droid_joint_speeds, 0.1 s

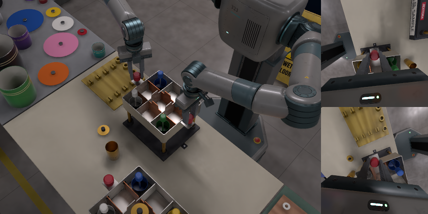R joints 97 48 -94 120 -85 89 12, 520 -231 1044, 0 0 -100, -86 51 0, 33. L joints 109 25 -108 114 -78 75 -6, 520 73 1046, -1 1 -100, 100 -1 -1, 33. Torso joints 757. Base. Camera 1089 480 2111, -40 -40 -82, -71 70 1

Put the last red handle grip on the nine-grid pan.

[0.00, 0.01, 0.00, 0.00, 0.00, 0.00, -0.01, 0.82, 0.00, -0.01, 0.00, -0.01, 0.00, 0.01, 0.00, 0.82, 0.000, 0.000, 0.000, 0.00]
